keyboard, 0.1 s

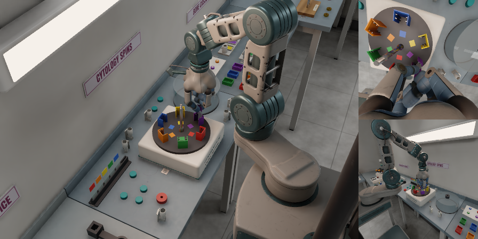R 59 899 992, 2 100 -2, 84 -1 54, 0, tips 0 -9 157, -23 0 97, 0 9 157, 15 0 128. Base. Camera 1055, -1 69 72, 100 1 0

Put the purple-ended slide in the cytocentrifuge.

> z19 thumb 0 -4 -3
